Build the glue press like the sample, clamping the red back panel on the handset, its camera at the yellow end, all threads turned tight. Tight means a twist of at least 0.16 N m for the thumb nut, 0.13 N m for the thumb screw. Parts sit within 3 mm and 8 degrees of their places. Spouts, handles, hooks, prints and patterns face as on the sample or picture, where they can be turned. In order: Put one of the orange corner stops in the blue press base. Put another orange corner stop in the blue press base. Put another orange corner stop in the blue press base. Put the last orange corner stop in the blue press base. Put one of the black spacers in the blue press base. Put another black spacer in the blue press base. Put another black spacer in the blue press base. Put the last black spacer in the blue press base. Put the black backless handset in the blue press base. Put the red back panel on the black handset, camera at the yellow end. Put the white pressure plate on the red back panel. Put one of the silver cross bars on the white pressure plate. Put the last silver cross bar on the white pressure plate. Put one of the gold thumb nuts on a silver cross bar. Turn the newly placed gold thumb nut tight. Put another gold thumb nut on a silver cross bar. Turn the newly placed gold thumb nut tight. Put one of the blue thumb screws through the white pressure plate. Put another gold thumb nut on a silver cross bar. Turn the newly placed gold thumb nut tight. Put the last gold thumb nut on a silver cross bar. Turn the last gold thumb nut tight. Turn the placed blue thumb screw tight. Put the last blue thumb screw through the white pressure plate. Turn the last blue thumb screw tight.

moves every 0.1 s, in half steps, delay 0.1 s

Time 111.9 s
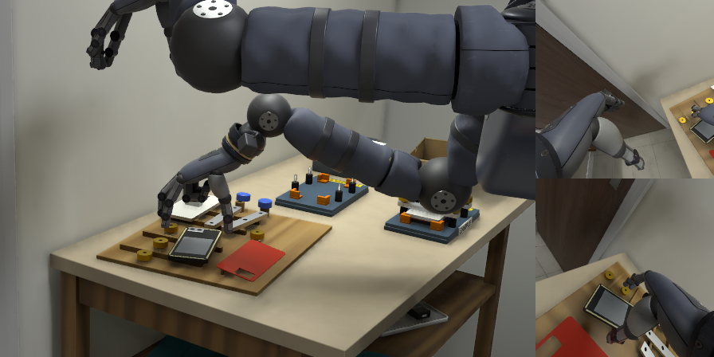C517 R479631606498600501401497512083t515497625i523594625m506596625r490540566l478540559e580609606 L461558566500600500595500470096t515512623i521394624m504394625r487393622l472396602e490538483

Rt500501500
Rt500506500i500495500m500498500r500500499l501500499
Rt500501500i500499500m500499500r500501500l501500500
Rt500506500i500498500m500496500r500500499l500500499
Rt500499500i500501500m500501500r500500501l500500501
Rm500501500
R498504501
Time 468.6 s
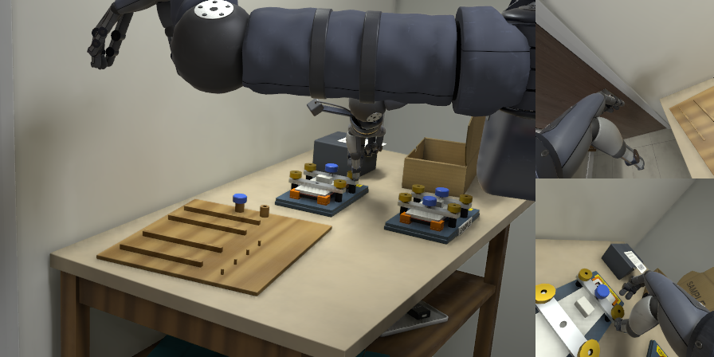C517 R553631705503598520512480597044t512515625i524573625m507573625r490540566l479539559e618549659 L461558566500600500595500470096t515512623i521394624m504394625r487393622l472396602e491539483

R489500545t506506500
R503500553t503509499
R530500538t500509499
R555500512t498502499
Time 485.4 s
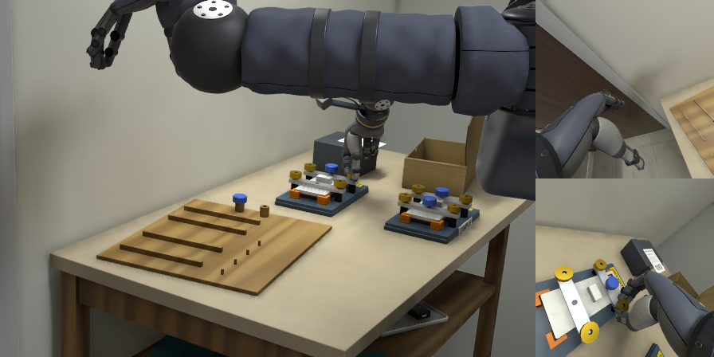C517 R553633702500600500499500600016t514530624i524561625m505562625r490541558l479541552e622545659 L461558567500600500595500470096t515512623i521394624m504394625r487393622l472396602e491539483

R501498502500538500500t505529488i498487495m500485493r500501499l500501499e473516503
R502498499500538500500
R502498499500540500500i497488496r500501499
R500498500500540500500r499501499
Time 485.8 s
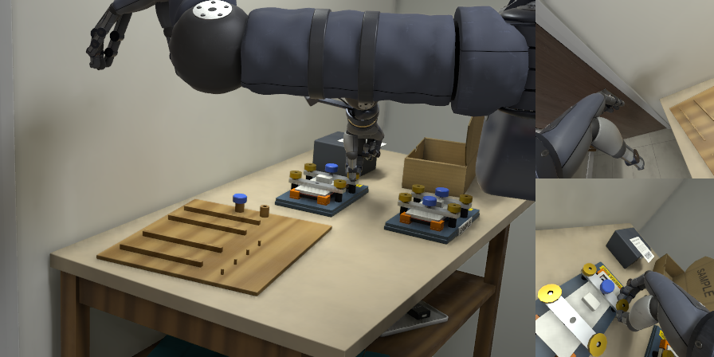C517 R553633702500600500528500596015t513531624i525560625m506563625r490542557l478542551e617549659 L460559566500600500595500470096t515512623i521394624m504394625r487393622l472396602e491539483

R500498500502538499500
R502498499502538499500
R502498499500538500500
R502500499500540500500t509528489m500483493
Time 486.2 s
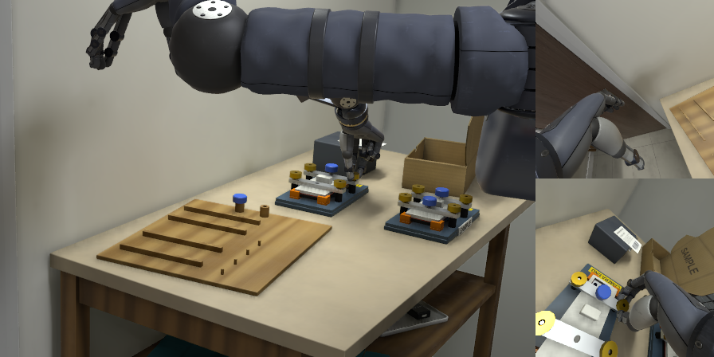C517 R553633702500600500554500584015t511531624i524560625m506563625r490542556l478542551e611554659 L460559567500600500595500470096t515512623i521394624m504394625r487393622l472396602e491539483

R503498498500530500500
R503498498500514500500
hold
hold
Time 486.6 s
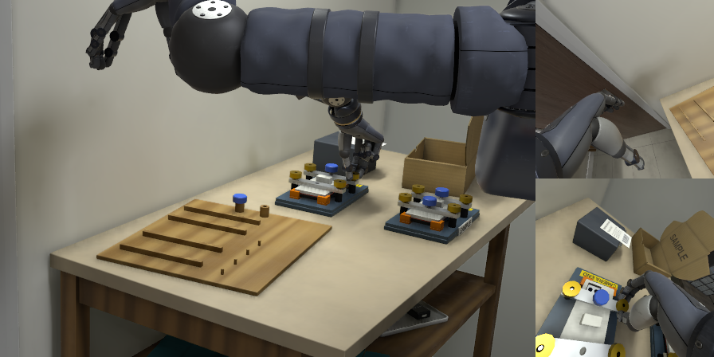C517 R553633702500600501565499576016t511531624i524561625m508563626r489542556l478542551e608556658 L460559567500600500595500470096t515512623i521394624m504394625r487393622l472396602e490539483

R502500499500516500500t511533486i497485494m497481491
R500500500498532501500t511534485i497484493m497481490
R500500500498540501500t512534485
R500498500500538500500m501483491
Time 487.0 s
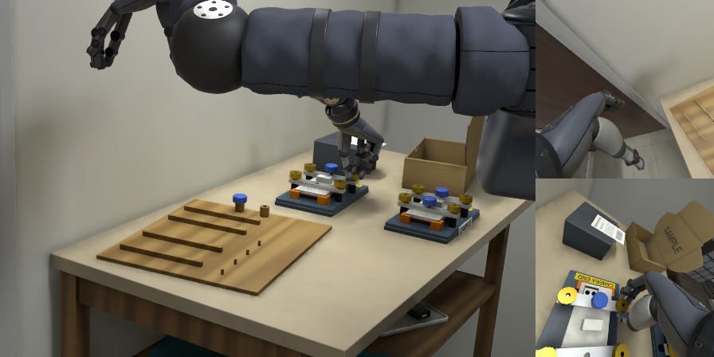C517 R554633702500600500579500562014t511531624i525561625m503560624r489542556l478542551e604558658 L461558566500600500595500470096t515512623i521394624m504394625r487393622l472396602e491539483

R498498501500524500500
Ri496482493m501488494
hold
hold
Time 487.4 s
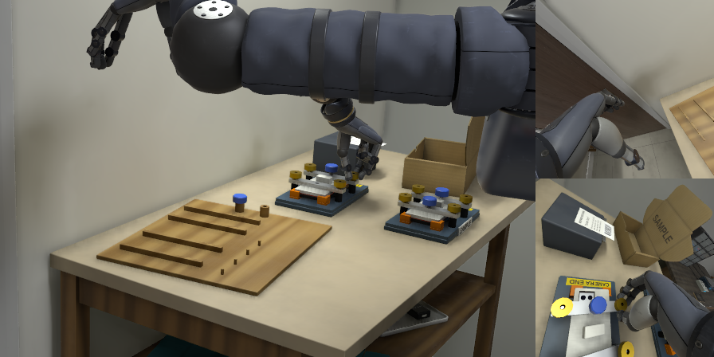C517 R554633701500600499585500553013t511532624i526561625m504558624r489542556l478542551e602560657 L461558566500600500595500470096t515512623i521394624m504394625r487393622l472396602e491539483

R500500500500500500500t513533484i495482492
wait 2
Rt513532485i495479491m501488494
R500500500
hold
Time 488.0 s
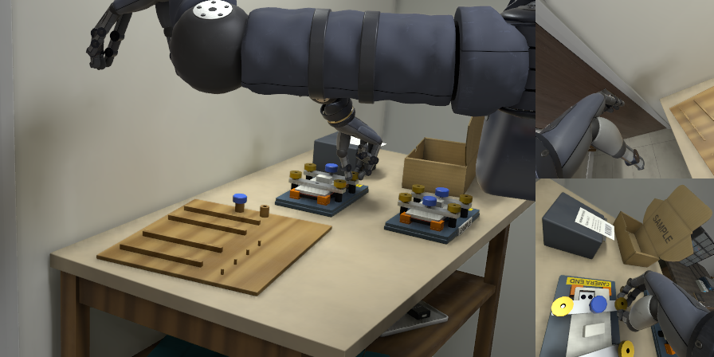C517 R554633701500600499585500553013t512533623i525563625m505558624r489542556l478542551e602560657 L461558566500600500595500470096t515512623i521394624m504394625r487393622l472396602e491539483

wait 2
Rt514532485i495478491
Rt508517494i497489496m500494497
Rt499500500i499500500m500499500
Rt500499500i500502500m500501500
Rt500498500i500503500m500503500
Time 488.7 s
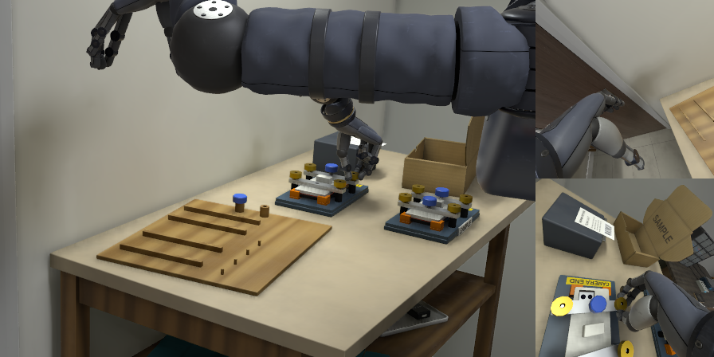C517 R554633701500600500584500554016t512531624i526564625m505559624r489542556l478542551e602560657 L461558566500600500595500470096t515512623i521394624m504394625r487393622l472396602e490539483

Rt501497500i500503500m500504500
Rt502492500i500507500m500509501r500499502l500499501
Rt502491500i499507500m501512501r501497503l500498504
Rt502494500i498504500r500499506l500499503
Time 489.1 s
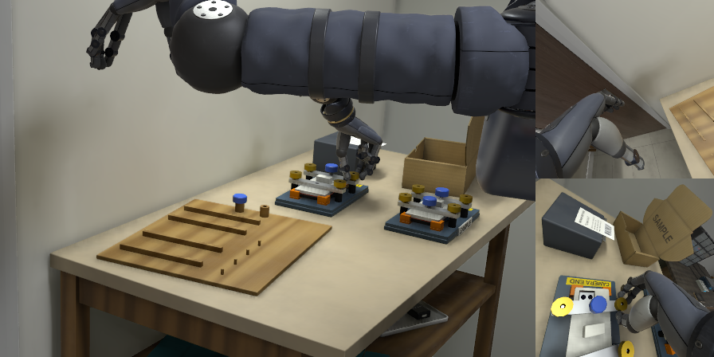C517 R554633701500600500585500553028t513525624i526570625m505566625r490541557l478541552e602560657 L461559566500600500595500470096t515512623i521394624m504394625r487393622l472396602e490539483

Rm501504500r500499504l501499505
Rr500500503
Rr500500502l501499504
Rr500500502l500500502
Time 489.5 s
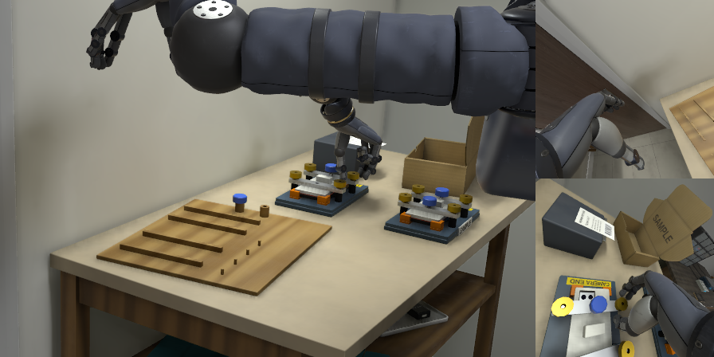C517 R554633701500600499585500553036t514521624i524572625m506573625r490540562l479539557e602560657 L461558566500600500595500470096t515512623i521394624m504394625r487393622l472396602e490539483

R500500500500492500500r500500502l500500502
R499498503502476499500r500500502
R501496504502466499500r500500502
R499498503500462500500
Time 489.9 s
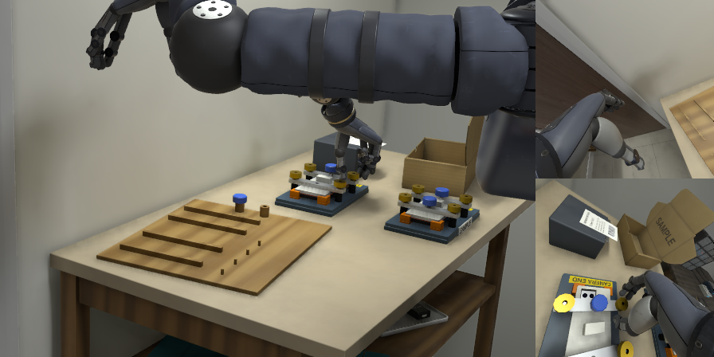C517 R554633702501600500578499563037t514521624i524572625m506573625r490540565l478539559e605558658 L460559566500600500595500470096t515512623i521394624m504394625r487393622l472396602e490539483

R500500500500462500500
R500500500500462500500
R500498500500462500500
R502500499498464501500
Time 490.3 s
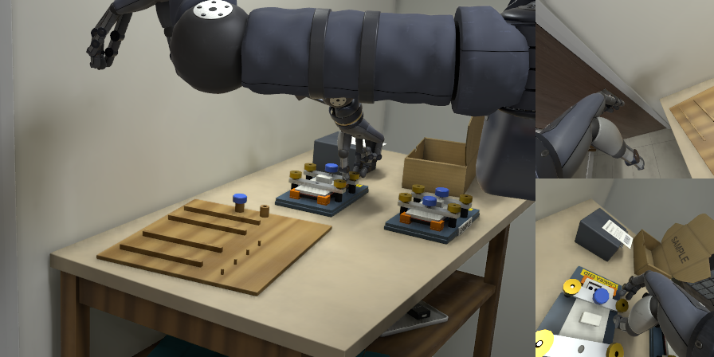C517 R554633702501600500557499582037t514521624i524572625m506573625r490540566l478539560e611554659 L461558566500600500595500470096t515512623i521394624m504394625r487393622l472396602e490539483

R500500500499464503500
R500500500500462500500
R500498500500466500500
R502498499500470500500
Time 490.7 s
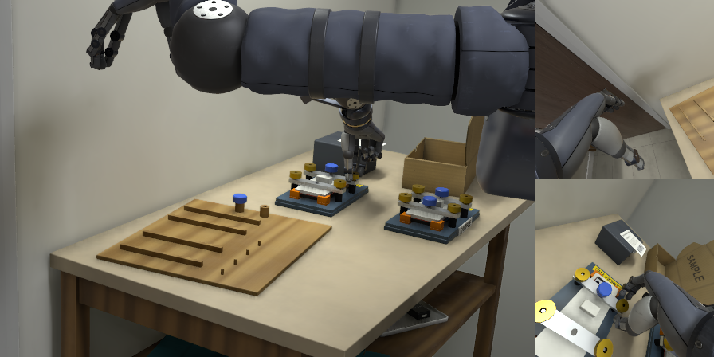C517 R553633702501600500532500595036t514521624i524572625m506573625r490540566l478539560e617550659 L461558566500600500595500470096t515512623i521394624m504394625r487393622l472396602e490539483

R502500499500476500500
R500500500500484500500
R500500500500490500500
hold
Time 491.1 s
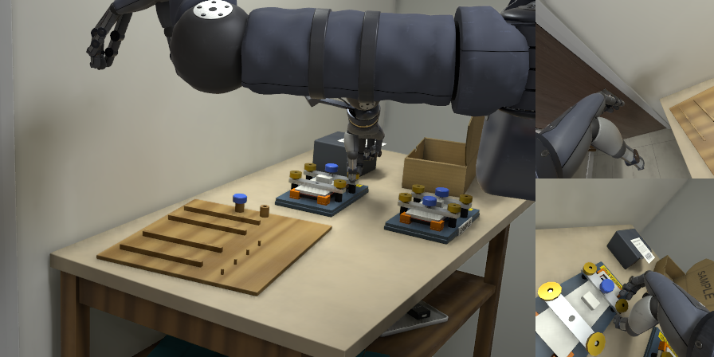C517 R554633702501600500516500599036t514521624i524572625m506573625r490540566l478539560e619548659 L461558566500600500595500470096t515512623i521394624m504394625r487393622l472396602e490539483

hold
hold
R500498500
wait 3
Rt501504500i500495500m500496500
hold
Ri500495500m500496500
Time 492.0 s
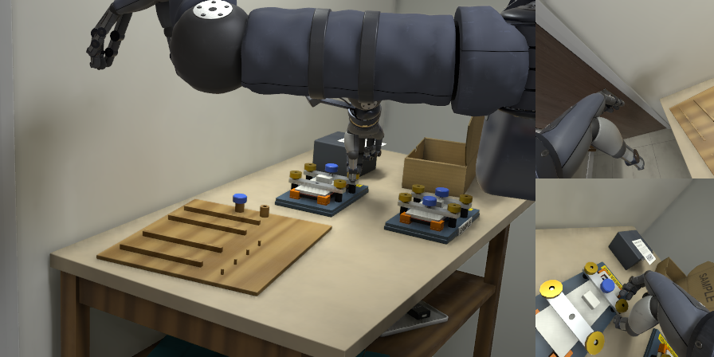C517 R554633702501600500515500599032t515523624i524570625m506570625r490540566l478539560e620548659 L461558566500600500595500470096t515512623i521394624m504394625r487393622l472396602e490539483

Rt500503500i500495500m500496500
Ri500495500m500496500
Rt500503500i500495500m500496500
Rt500503500i500495500m501496500
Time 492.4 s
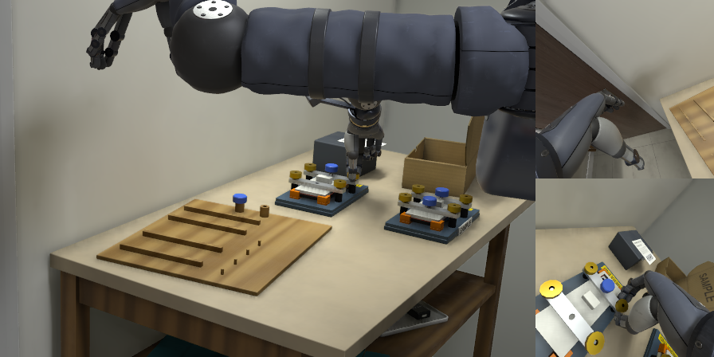C517 R554633702501600500515500599023t515526624i524563625m506565625r490540566l478539560e620548659 L461558566500600500595500470096t515512623i521394624m504394625r487393622l472396602e490539483

Rt500503501i500497500m501496501
Rt500503501i500500499m500499501
Rt501510497i499494498m499496498r500500499l501500499
Rt502523492i498487496m499490495r500500497l501500497
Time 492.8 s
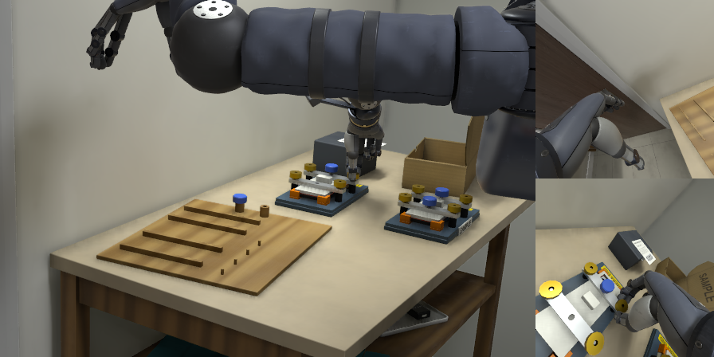C517 R554633702501600500516500599020t515528625i524562625m506563626r490540566l478539560e620548659 L461558566500600500595500470096t515512623i521394624m504394625r487393622l472396602e490539483

Rt503531486i497482494m499485492
Rr500500497l501500497
Rt503531487i496482493m500484493r500500497l500500498
Rl500500498
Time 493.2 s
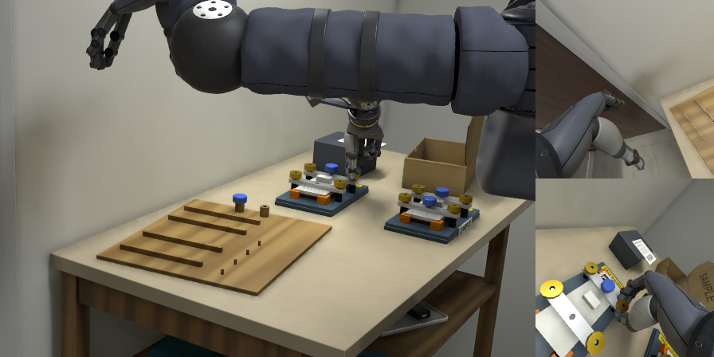C517 R553633702501600500515500599015t516531624i524560625m505562625r490540562l479539556e619548659 L460559566500600500595500470096t515512623i521394624m504394625r487393622l472396602e491539483

Rr500500497l500500498
hold
R502500499500508500500r500501497l500501498
R502500499500524500500
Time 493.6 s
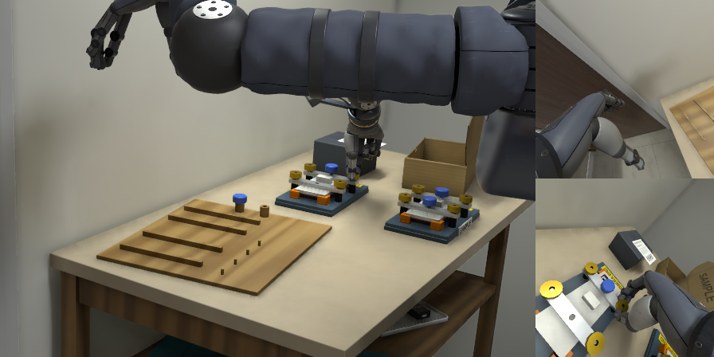C517 R554633702501600500518500598016t516530624i523560625m507562625r490540559l479540554e619548659 L460558566500600500595500470096t515512623i521394624m504394625r487393622l472396602e491539483

R502500499500536500500
R502500499500540500500m498483492r500501499l500501498
R501500497500530500500
R502500496500516500500
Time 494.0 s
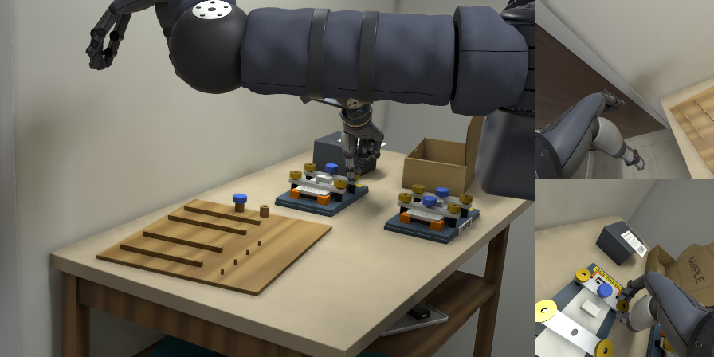C517 R553633702500600500541500591015t511531624i523558625m507563625r490541557l478541551e614552659 L460559567500600500595500470096t515512623i521394624m504394625r487393622l472396602e490539483

Rt509531487i498485494r499501499l500501499
hold
hold
R503500498500516500500
